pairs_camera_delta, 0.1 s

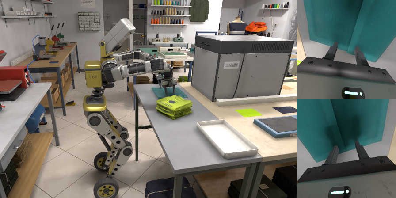R 174 -39 1607, 18 90 41, 96 -24 12, 52. L 135 -112 1783, 17 89 41, -96 24 -12, 52. Base. Camera 1457, 2 -93 -38

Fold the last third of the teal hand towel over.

R: position x=+16 y=-2 z=+2 rotation rx=-0.5 ry=-1.0 rz=+2.6 | L: position x=+16 y=-2 z=+3 rotation rx=-0.7 ry=-1.0 rz=+2.3 | base forward=+0 left=+0 turn_left=+0.0
